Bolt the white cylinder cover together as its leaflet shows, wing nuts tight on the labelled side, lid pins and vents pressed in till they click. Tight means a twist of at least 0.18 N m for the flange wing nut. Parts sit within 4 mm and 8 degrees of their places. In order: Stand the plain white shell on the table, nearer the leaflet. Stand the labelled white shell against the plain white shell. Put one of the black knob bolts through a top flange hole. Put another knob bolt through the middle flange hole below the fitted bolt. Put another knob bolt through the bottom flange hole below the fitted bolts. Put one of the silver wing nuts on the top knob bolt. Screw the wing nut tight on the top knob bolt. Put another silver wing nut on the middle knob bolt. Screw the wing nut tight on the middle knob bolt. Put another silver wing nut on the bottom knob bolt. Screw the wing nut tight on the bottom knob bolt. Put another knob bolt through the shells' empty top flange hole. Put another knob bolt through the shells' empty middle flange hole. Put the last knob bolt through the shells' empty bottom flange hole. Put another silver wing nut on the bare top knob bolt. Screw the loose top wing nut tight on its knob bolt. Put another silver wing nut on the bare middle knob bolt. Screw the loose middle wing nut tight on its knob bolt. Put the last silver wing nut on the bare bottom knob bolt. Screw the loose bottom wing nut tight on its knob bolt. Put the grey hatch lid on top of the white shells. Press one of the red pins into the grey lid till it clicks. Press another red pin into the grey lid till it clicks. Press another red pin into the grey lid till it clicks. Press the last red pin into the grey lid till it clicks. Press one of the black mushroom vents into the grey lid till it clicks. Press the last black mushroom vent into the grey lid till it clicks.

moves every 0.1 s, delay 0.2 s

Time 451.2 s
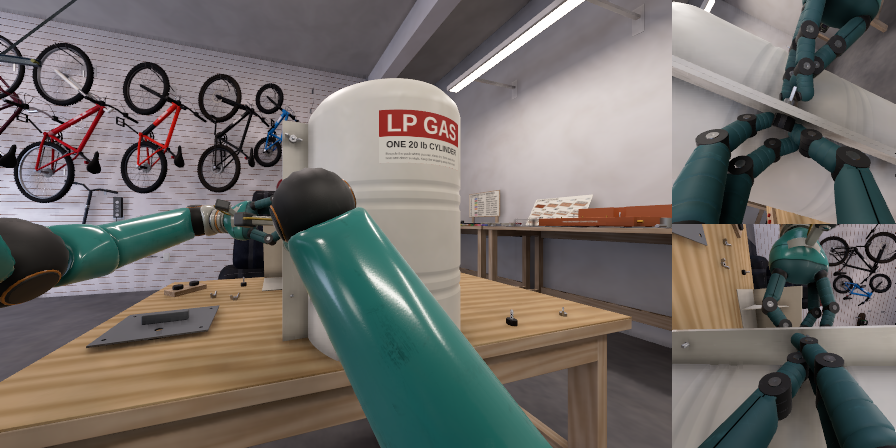C500 R480504353473509596498400508000t500523643i512516656m488528658e535548257 L476502368598501480492593464000t500513645i512483647m488509640e413512306 E508500

R511497492513500453500i500494499 Lt500479490i500533483m500506496
R510496492513500452500i500494499m500488498 Lt500478489i500533482m500507495
R507494496513500452500i500495499m500492499e532485531 Lt500476488i500534482m500508495
R504494500512500455500m500492499e528481531
R501496505507500473500i500495499m500491499
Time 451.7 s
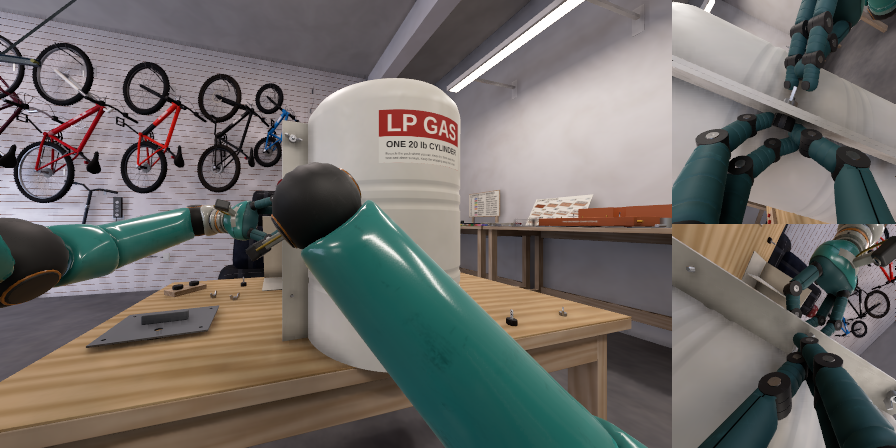C500 R484502350479506597436423491000t500522643i512518657m488521657e548546267 L476502368598501480492593464000t500513645i512483647m488509640e413512306 E508500

R498499508501500494500m500491499
R496503508494500519500m500491499
R494505506489500539500m500491499
R493506503487500547500
R494506501487500548500e471513472
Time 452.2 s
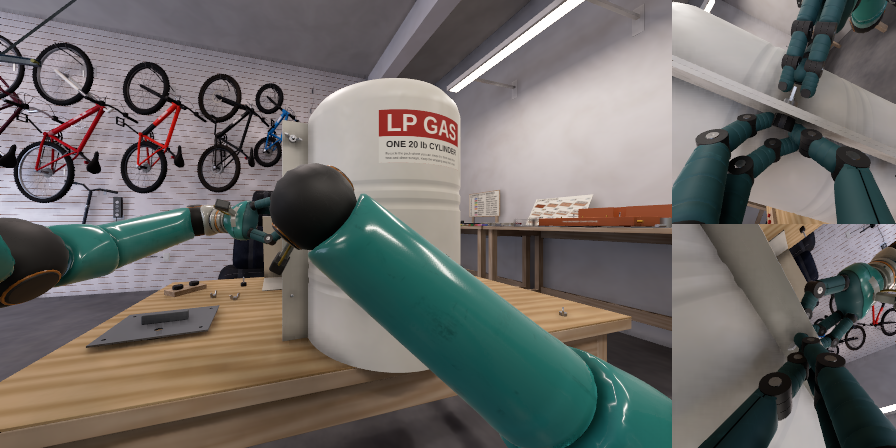C500 R484501353481505598417447486000t500523643i512519657m488524658e553542274 L476502368598501480492593464000t500513645i512483647m488509640e413512306 E508500

R494504499487500548500e471510472
R493502499488501545500m500490499e470506472
R496501500493501528500m500489499e481503482
Ri500495500e494501494
R501500501500500501500i500494499m500484498
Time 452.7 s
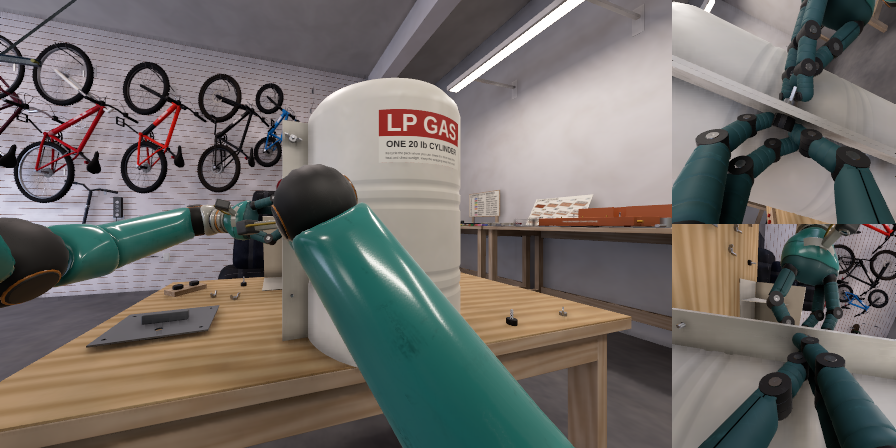C500 R480504354474509596490401507000t500523643i512516656m488527658e536548259 L476502368598501480492593464000t500513645i512483647m488509640e413512306 E508500

Ri500495499m500481498
R502500501501500496500i500492499m500479497
R505499498505500479500i500489498m500478497
R509498494510500461500i500488498m500474496
R510497492513500454500i500492499m500478496
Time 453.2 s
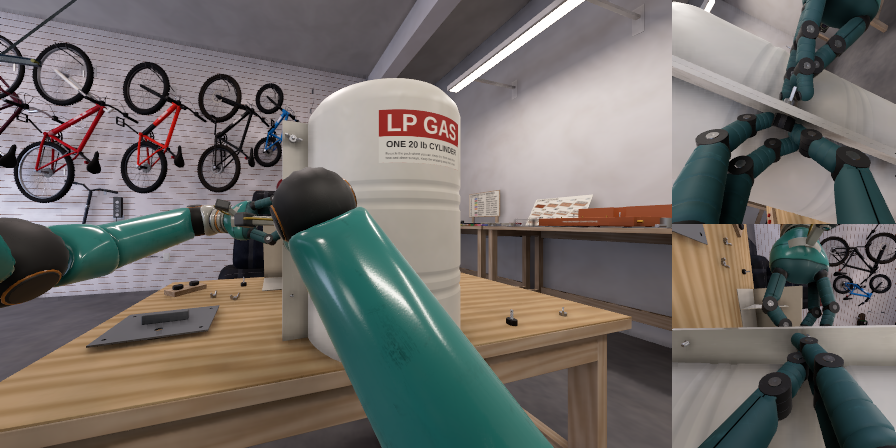C500 R480504353473509596496400508000t500523643i512516656m488528658e535548257 L476502368598501480492593464000t500513645i512483647m488509640e413512306 E508500

R510496493513500452500i500494499m500487498e535490528
R507493496513500451500i500491498m500493499
R505493500512500455500m500489499
R502496504507500473500i500494499
R498500507501500494500i500495499m500489499
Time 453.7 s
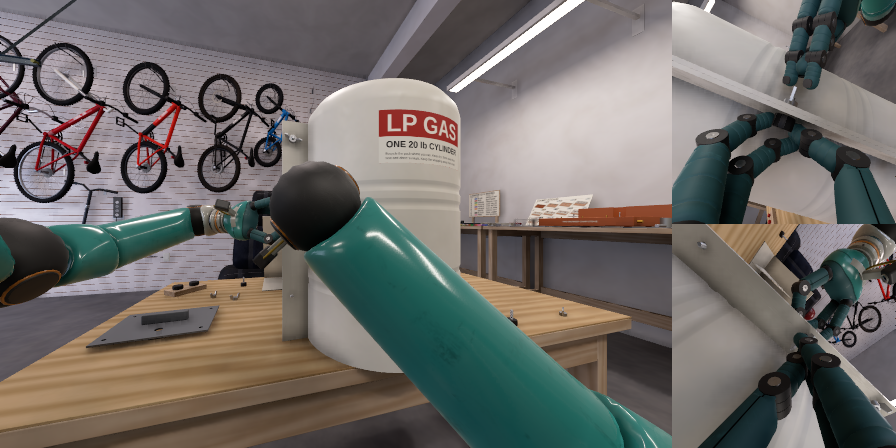C500 R485502350480505598423437488000t500522643i512518657m488523658e552544271 L476502368598501480492593464000t500513645i512483647m488509640e413512306 E508500

R495503508494500519500i500496499m500491499
R494505507489500539500
R494506504487500547500m500490499e473515474
R494506501487500548500m500489499e472513473 Li500535481
R493504499487500548500i500495500e470510470
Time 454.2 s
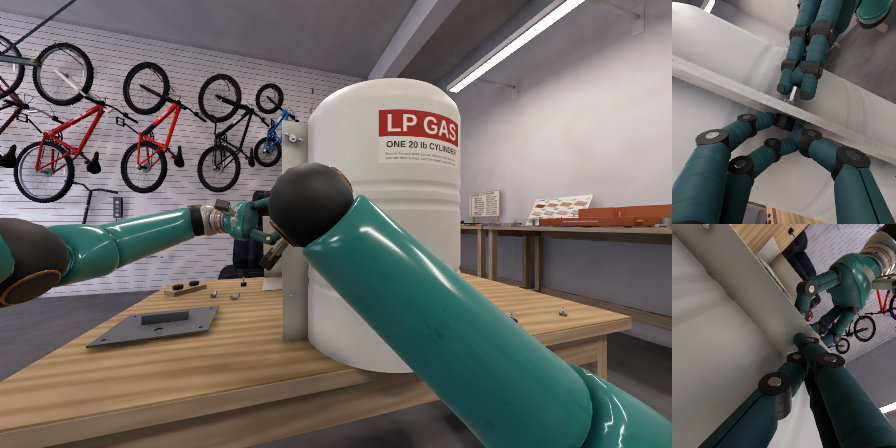C500 R483502353480506598427432489000t500522643i512518657m488525658e549543271 L476502368598501480492593464000t500513645i512483647m488509640e413512306 E508500

R493502499488500545500e470507471
R496501500493501528500m500490499e481503482
Ri500494499m500488499
R501500501500500501500i500494499m500484498
Ri500493499m500482498
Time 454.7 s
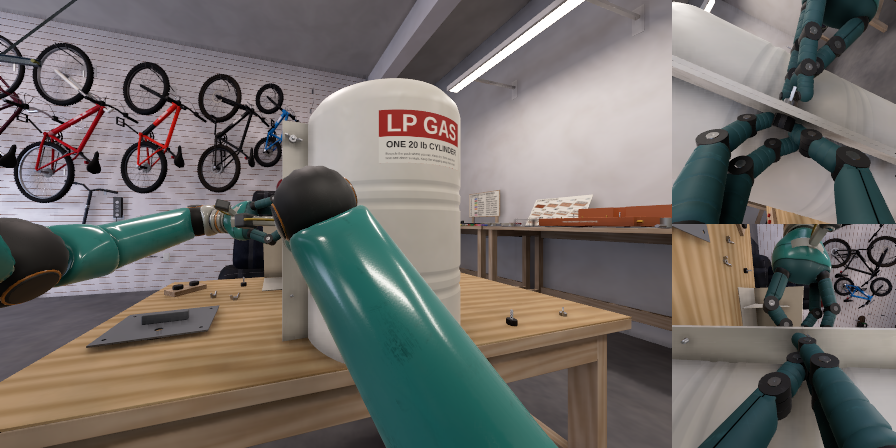C500 R480504353473509596497400509000t500522643i512516657m488528658e535548257 L476502368598501480492593464000t500513645i512484647m488509640e413512306 E508500

Ri500491498m500480497
R502500500501500497500m500477496
R505499497505500480500i500490498m500475496
R509498494510500462500i500488497m500472494
R510497492513500453500i500492498m500475495
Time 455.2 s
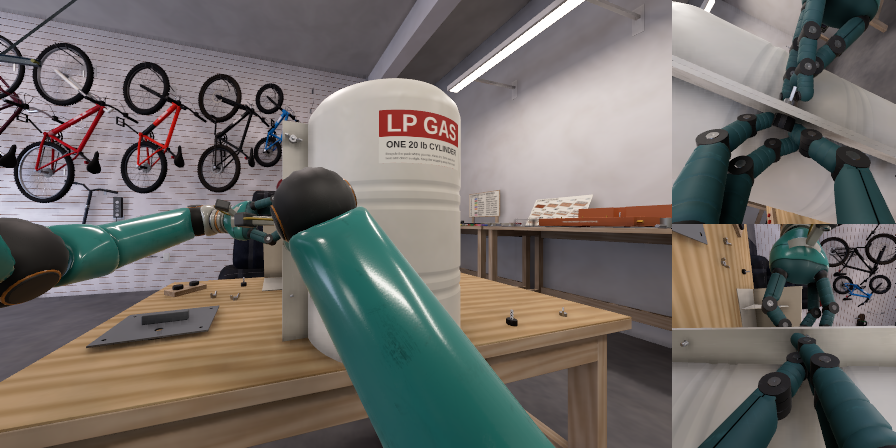C500 R480504353473508596496400508000t500522643i512515657m488526658e535548257 L476502368598501480492593464000t500513645i512484647m488509640e413512306 E508500

R509496493513500451500i500494499m500486498
R507494496513500452500i500496499m500489498e531485531
R505493499513500452500i500497500m500490498e530480533
R503492501513500452500m500487498e526476532 L501500500
R501491500512500453500m500488498e522474529
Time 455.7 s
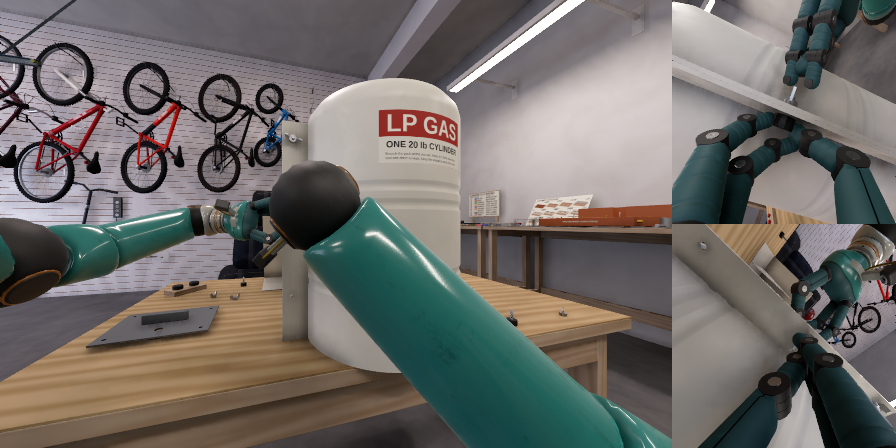C500 R484502350480505598423437488000t500522643i512517657m488522658e551544271 L476502368598501480492593464000t500513645i512483647m488509640e413512306 E508500

R500492500512500452500m500487498e520471528
R499492500513500452500m500488498e519469526
R498492500513500452500m500488498e516467525 Lt500479490i500533482m500506496
R496493500513500452500e514465524 Lt500478489i500534481m500507495
R494494499513500452500m500487498e511464522 Lt500477488m500508494
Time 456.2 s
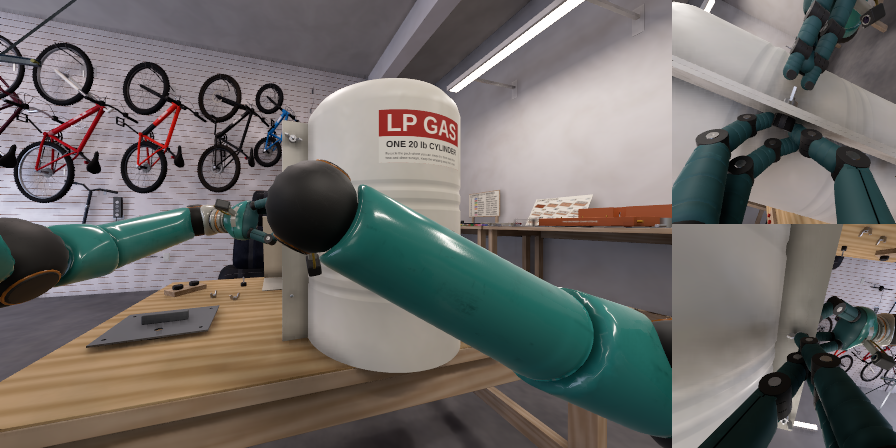C500 R485497350482497598405527483000t500523643i512519657m488522657e564529287 L476502368598501480492593464000t500513645i512484647m488509640e413512306 E508500

R494495499513501452500e508462520
R493496499512500452500 Li500535481
R493497500512500452500
R492499500513500452500
R492501500513500452500
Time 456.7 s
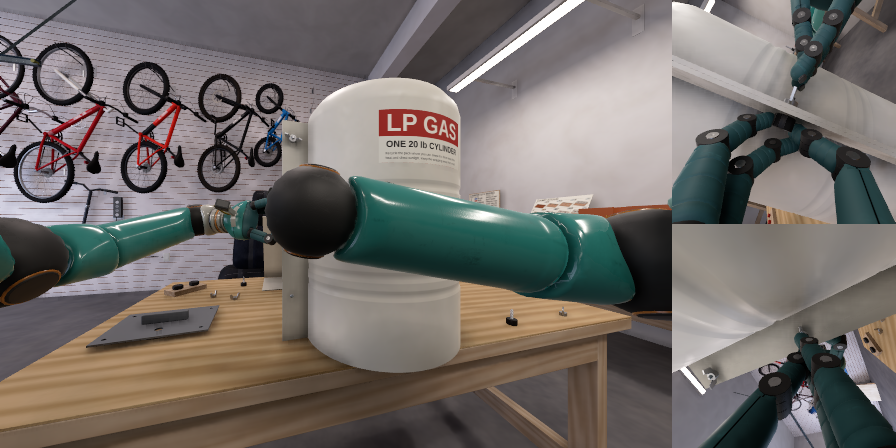C500 R482494349476491597466594501000t500523643i512519657m488522657e570509298 L476502368598501480492593464000t500513645i512484647m488510640e413512306 E508500

R493502500512501452500e497456511
R494503500511501455500
R496502504507500473500
R497500507501500494500
R500499508494500519500
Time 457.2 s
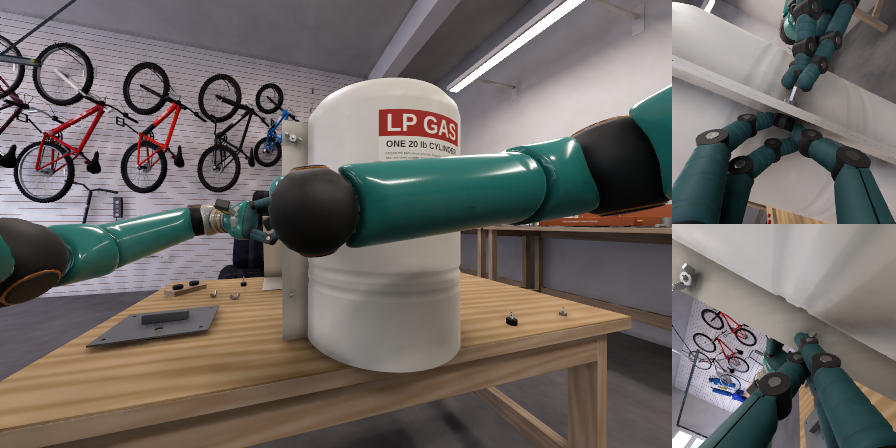C500 R477495349468492595552582525000t500523643i512519657m488522657e569487304 L476502368598501480492593464000t500513645i512484647m488509640e413512306 E508500

R503497507490499538500
R505497505488499546500m500487498
R507498503487500548500m500487498
R508500502488500548500i500494499m500487498e498537488
R508502501488500548500i500493499m500483498
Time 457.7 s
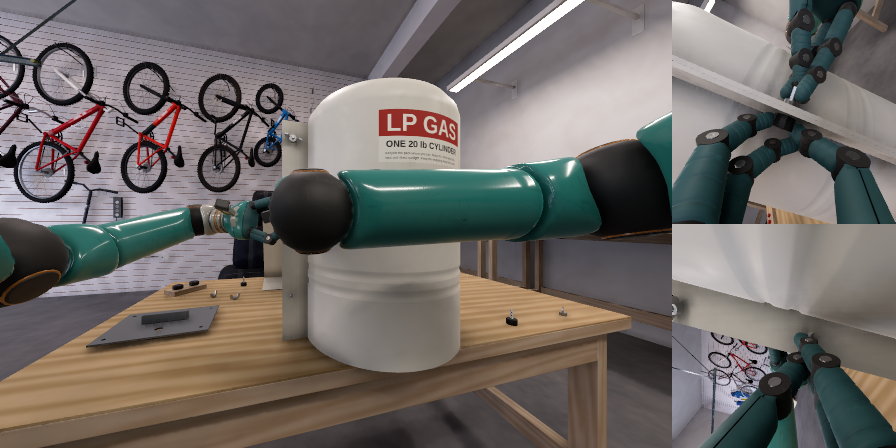C500 R478494353471491595516598514000t500523643i512518657m488524658e569497302 L476502368598501480492593464000t500513645i512484647m488509640e413512306 E508500

R507503501487500547500i500492498m500480497
R506505500488500545500i500492498m500473496
R504504499493500528500i500493498m500470495
R501502499497501510500i500493499m500468494
Ri500495500m500466493
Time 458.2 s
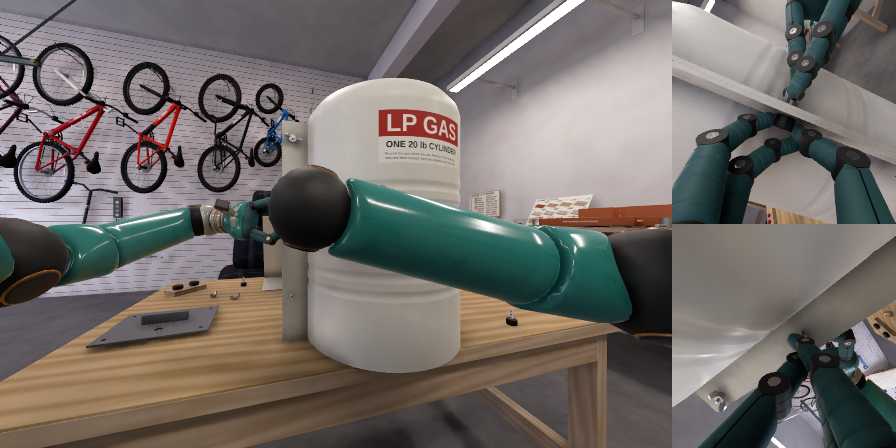C500 R482495354479493597434575491000t500522643i512511655m488529658e567517295 L476502368598501480492593464000t500513645i512484647m488510640e413512306 E508500

Rm500464492
R500500499499500502500i500494499m500462491
R501501502497500511500m500461490
R502502504494500522500m500459489
R502503504492500528500i500495499m500457488e492517490
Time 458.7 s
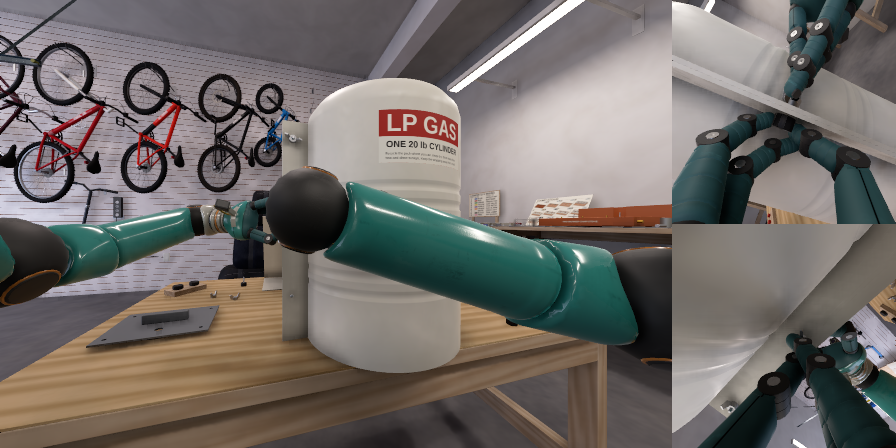C500 R482495354480493598428569490000t500521644i512510656m488527658e566519293 L476502368598501480492593464000t500513645i512484647m488510640e413512306 E508500

R503504503492500529500m500458489e491517489
R503503502495501521500m500456487
Ri500499500m500455487
R502500502499501503500m500454486
Rm500452485
